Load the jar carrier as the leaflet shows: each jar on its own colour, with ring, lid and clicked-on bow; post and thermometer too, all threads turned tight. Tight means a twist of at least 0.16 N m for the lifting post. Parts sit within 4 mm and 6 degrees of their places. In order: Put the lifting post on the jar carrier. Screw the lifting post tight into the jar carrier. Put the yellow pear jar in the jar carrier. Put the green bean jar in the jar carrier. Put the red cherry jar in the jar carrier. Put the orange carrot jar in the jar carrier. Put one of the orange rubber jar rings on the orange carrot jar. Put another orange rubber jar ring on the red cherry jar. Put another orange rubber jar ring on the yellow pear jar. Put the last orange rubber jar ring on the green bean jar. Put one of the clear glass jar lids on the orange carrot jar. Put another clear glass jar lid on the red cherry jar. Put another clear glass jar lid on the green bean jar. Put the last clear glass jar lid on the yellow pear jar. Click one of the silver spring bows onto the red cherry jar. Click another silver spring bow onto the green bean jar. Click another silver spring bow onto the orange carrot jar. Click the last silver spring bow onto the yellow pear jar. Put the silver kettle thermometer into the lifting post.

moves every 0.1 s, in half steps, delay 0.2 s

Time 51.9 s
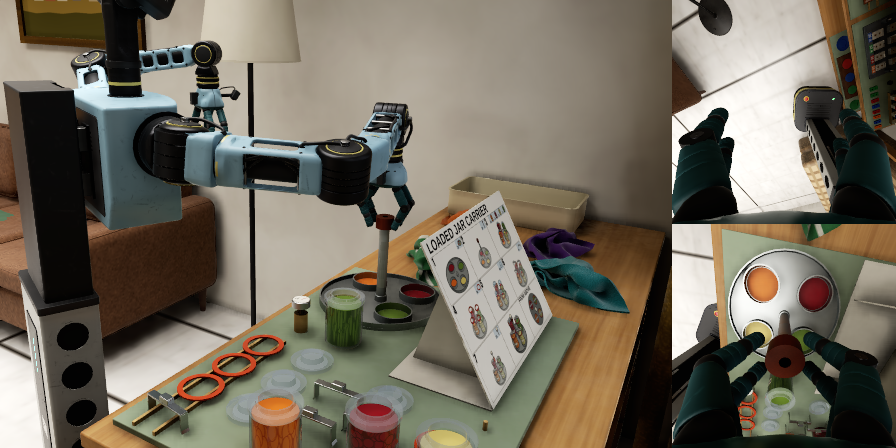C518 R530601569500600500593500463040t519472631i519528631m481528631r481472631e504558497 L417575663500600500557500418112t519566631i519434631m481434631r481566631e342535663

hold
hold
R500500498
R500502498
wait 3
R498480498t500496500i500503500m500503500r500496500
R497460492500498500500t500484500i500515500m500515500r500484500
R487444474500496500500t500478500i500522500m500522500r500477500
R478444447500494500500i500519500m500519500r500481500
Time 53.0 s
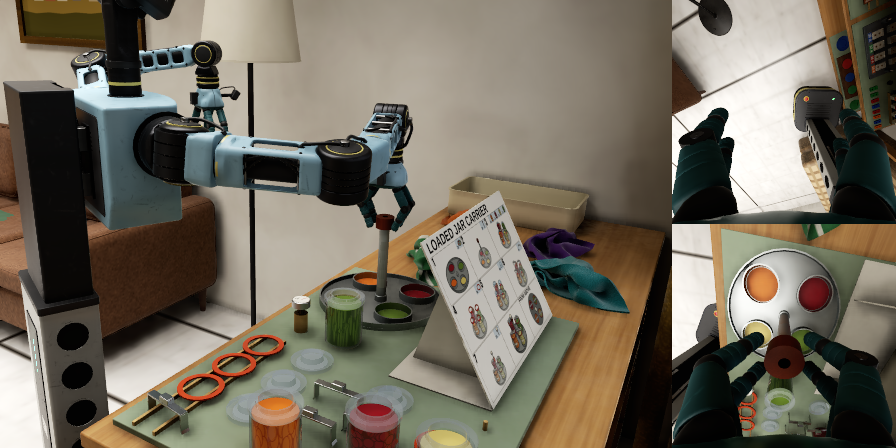C518 R530601569500600500593500463040t519472631i519528631m481528631r481472631e504558497 L417575663500600500557500418112t519566631i519434631m481434631r481566631e342535663

R464454413500490500500
R457468386500488500500
R453482366500484500500
R454494358498484502500
R459504355498482502500
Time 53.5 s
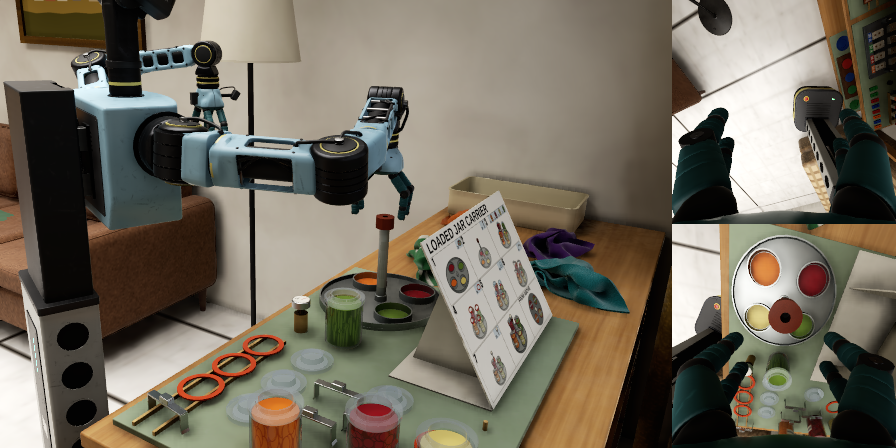C518 R526591558501600500595499467084t519450631i519550631m481550631r481450631e502555487 L417575663500600500557500418112t519566631i519434631m481434631r481566631e342535663

R461510355498482502500
R467514354498482502500
R471516353498482502500
R477518352498482502500
R483520351498482502500e383482416
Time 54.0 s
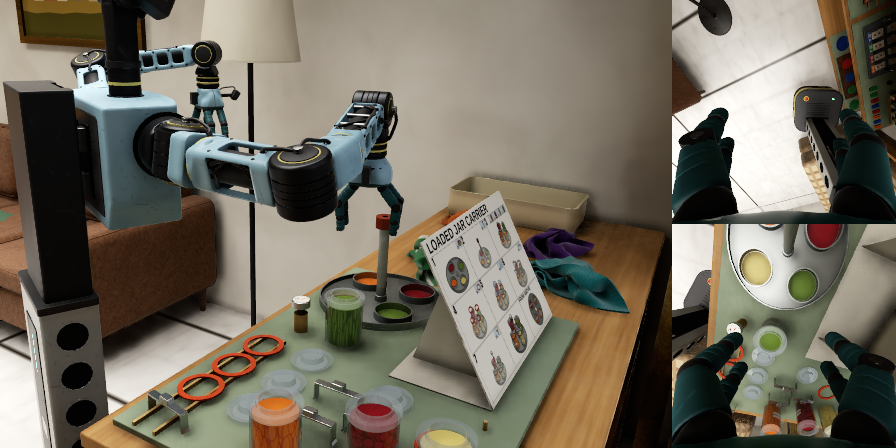C518 R518592530501600501598499479085t519449631i519551631m481551631r481449631e488554460 L417575663500600500557500418112t519566631i519434631m481434631r481566631e342535663

R489522352498482502500e383488430
R493524353498484502500
R499526352498484500500
R505526353498482500500
R512528353498482500500
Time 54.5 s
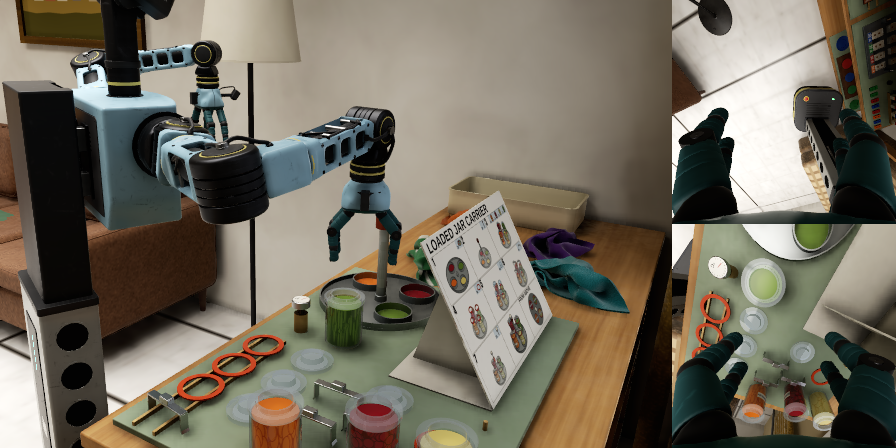C518 R516596500500600501600500491085t519449631i519551631m481551631r481449631e464550443 L417575663500600500557500418112t519566631i519434631m481434631r481566631e342534663

R518528354498482500500
R524528353498482500500e458496492
R528530355498482498500e473502495
R535530357498484498500e489504498
R539530359498484498500e506504501
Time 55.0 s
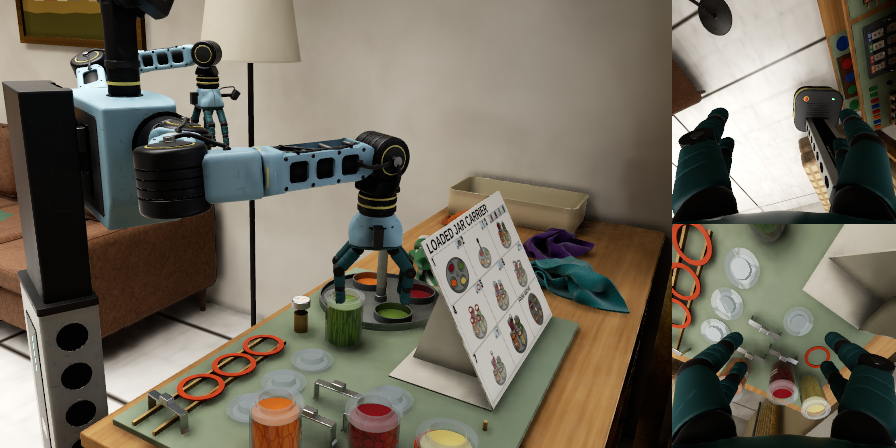C518 R518601471500600501600500504085t519449631i519551631m481551631r481449631e449548439 L417575663500600500557500418112t519566631i519434631m481434631r481566631e342534663

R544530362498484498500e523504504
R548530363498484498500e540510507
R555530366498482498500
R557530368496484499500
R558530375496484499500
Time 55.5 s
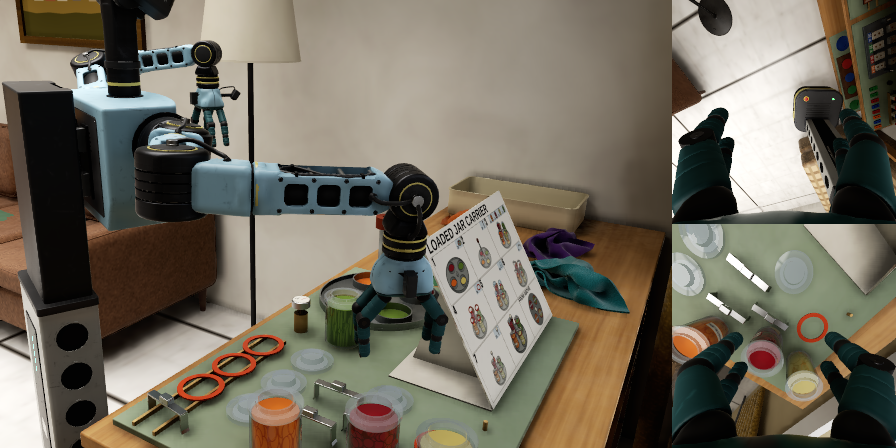C518 R526608443500600502599500515085t519449631i519551631m481551631r481449631e450549439 L417575663500600500557500418112t519566631i519434631m481434631r481566631e342535663

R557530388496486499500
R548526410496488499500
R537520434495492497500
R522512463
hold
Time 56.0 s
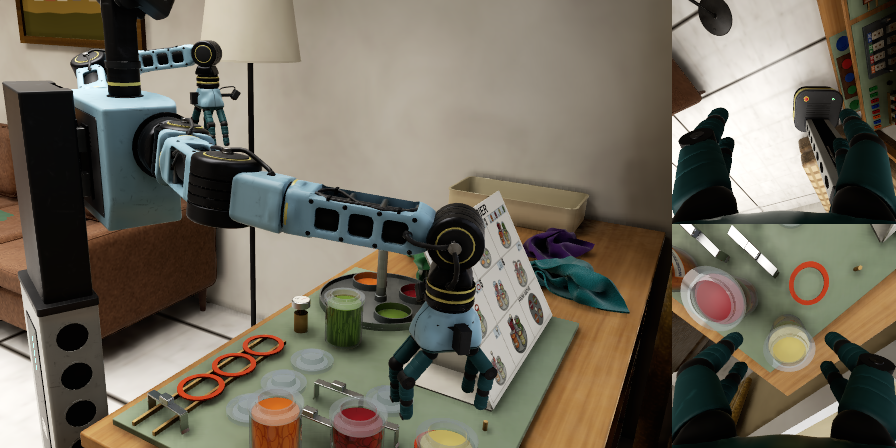C518 R538614419499600502597501526085t519449631i519551631m481551631r481449631e467552444 L417575663500600500557500418112t519566631i519434631m481434631r481566631e342535663

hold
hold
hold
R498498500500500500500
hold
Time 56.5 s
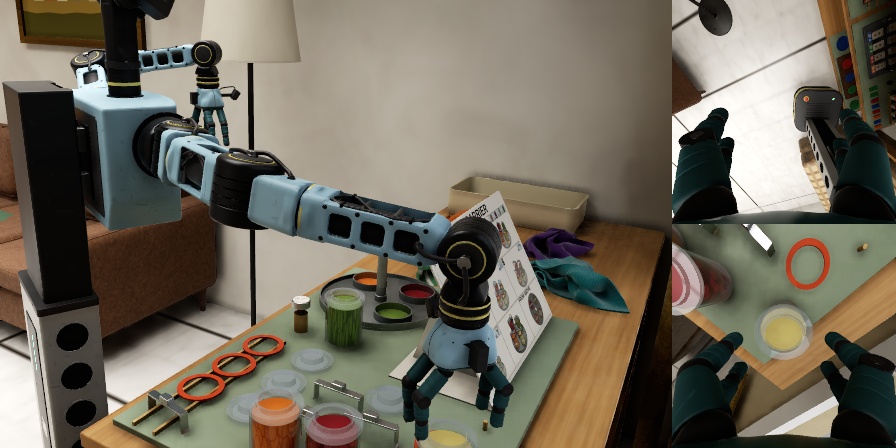C518 R541616414500600500596500528085t519449631i519551631m481551631r481449631e472553447 L417575663500600500557500418112t519566631i519434631m481434631r481566631e342535663

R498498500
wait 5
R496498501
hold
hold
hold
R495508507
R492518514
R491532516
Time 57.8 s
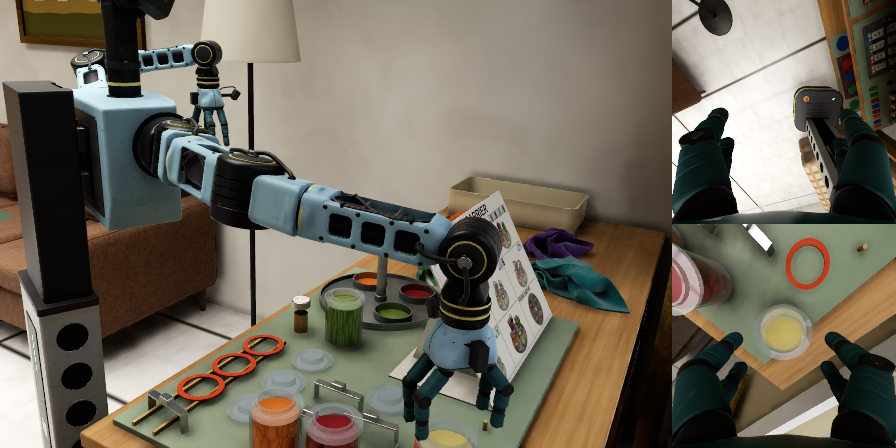C518 R541616414500600500596500528085t519449631i519551631m481551631r481449631e472553447 L417575663500600500557500418112t519566631i519434631m481434631r481566631e342534663

R490542512
R493548507
R494550503t500505500i500493500m500495500r500506500
R496542501t500511500i500487500m500489500r500512500
R498530500t500511500i500487500m500489500r500512500
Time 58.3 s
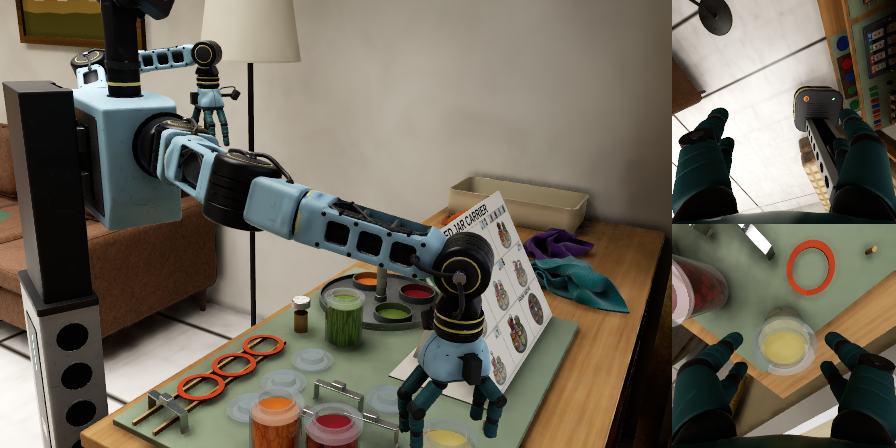C518 R540622417500600500596500528085t519449631i519551631m481551631r481449631e470554446 L417575663500600500557500418112t519566631i519434631m481434631r481566631e342534663

R498516500500500500500t500511500i500488500m500489500r500512500
Rt500505500i500500501m500490500r500505500
Rt500505499i500491499r500509499
Rt500517497i500470494m500472495r500529495
Rt500529492i500454483m500455485r500545485
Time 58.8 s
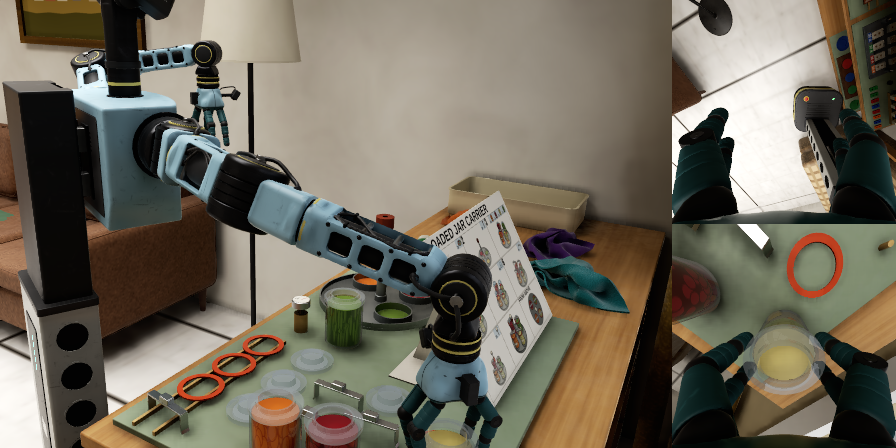C518 R540628417500600500596500528062t519461631i519540631m481541631r481460631e472555447 L417575663500600500557500418112t519566631i519434631m481434631r481566631e342534663

Rt499532491i500451480m500451481r500549481
hold
Rt499530492
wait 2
R498478498
R496454501
R496416503
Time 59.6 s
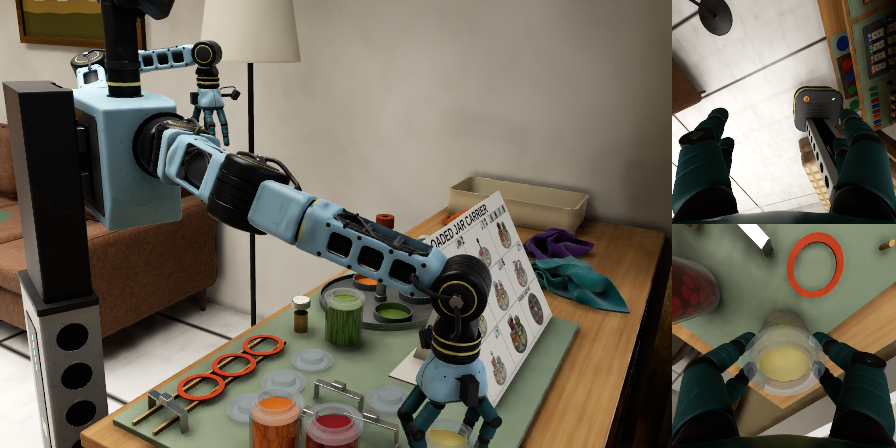C518 R540629417500600500596500528056t519464630i519536631m481538631r481462631e472555447 L417575663500600500557500418112t519566631i519434631m481434631r481566631e342534663

R494386509
R491362520500498500500
R487354531500496500500
R483360550500492500500e473488487
R476370567500488500500e467492486
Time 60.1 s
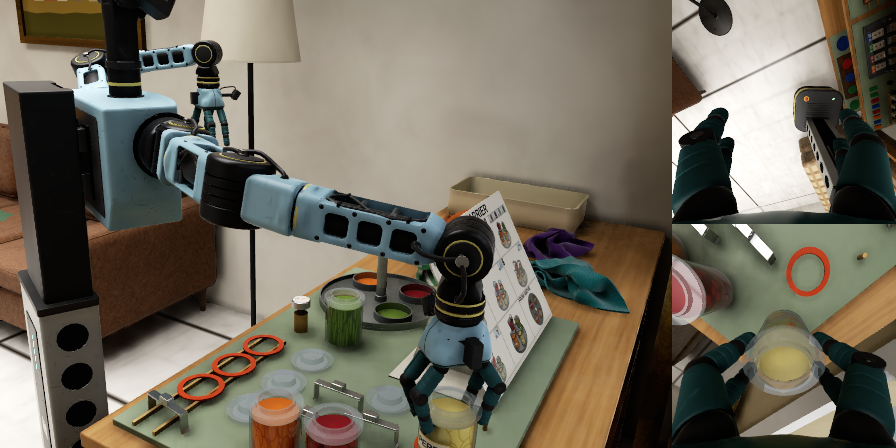C518 R540613417500600500596500528056t519464630i519536631m481538631r481462631e468552445 L417575662500600500557500418112t519566631i519434631m481434631r481566631e342535663

R468386589500484500500
R461402607502480500500
R455422620502474500500
R453438629502472502500e464476490
R450456635502468502500e464464492
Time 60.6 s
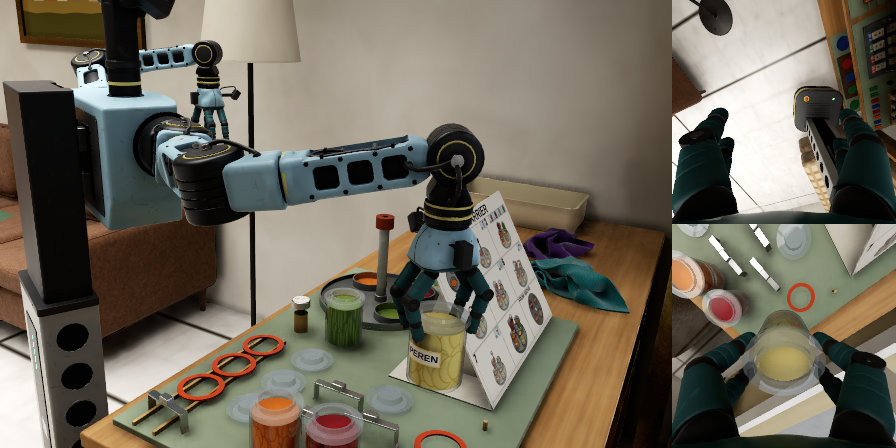C518 R536589431500600499593500536056t519465630i519536631m481538631r481462631e461550442 L417575662500600500557500418112t519566631i519434631m481434631r481566631e342534663

R448470640502466502500e469458496
R445482644502464502500
R445492644502464502500
R445500644502464502500
R447506644502464502500
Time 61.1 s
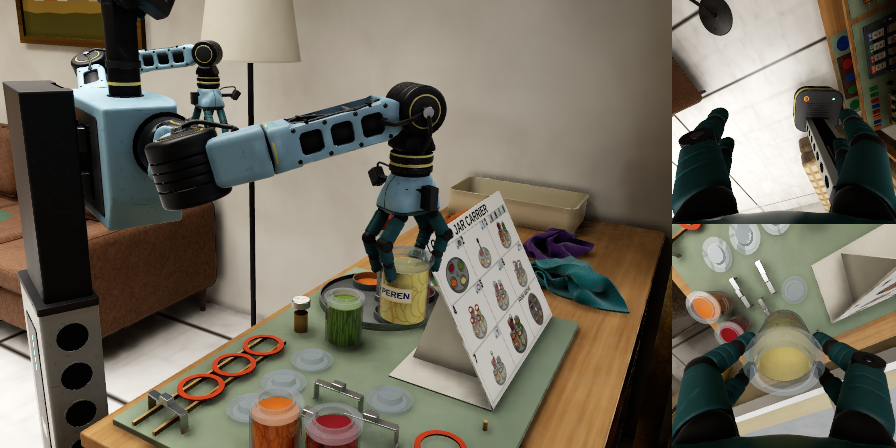C518 R527581457501600499584500555056t519465630i519536631m481538631r481462631e454544440 L417575663500600500557500418112t519566631i519434631m481434631r481566631e342534663

R449512644502464502500
R451516643502464502500
R453520645502466502500
R457524644503468504500
R461528643502470502500
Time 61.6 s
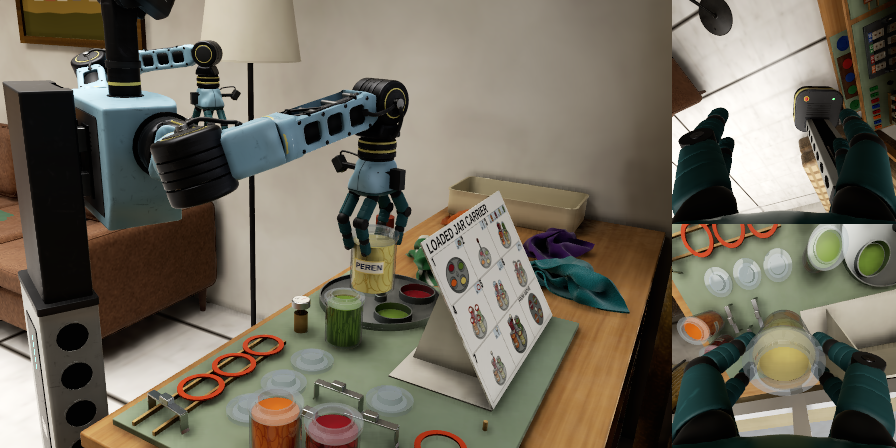C518 R517582486501600499568500573056t519465630i519536631m481538631r481462631e457544441 L417575663500600500557500418112t519566631i519434631m481434631r481566631e342534663

R466530645504472501500
R468534644504476501500
R472536645504478501500
R478540644502482502500e610550592
R484542645502484502500e605548605
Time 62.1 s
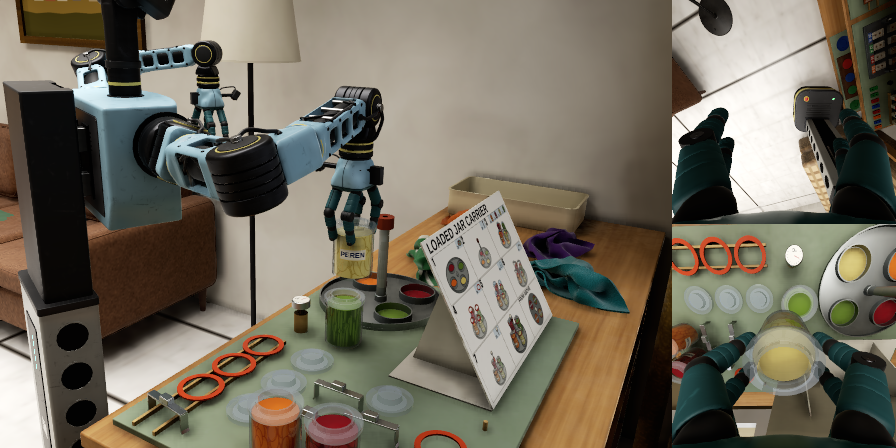C518 R510588514500600499552501585056t519465630i519536631m481538631r481462631e474549449 L417575663500600500557500418112t519566631i519434631m481434631r481566631e342534663

R490548642502486500500
R493554640502490500500
R498564633502492500500
R500576624502494500500
R503588605
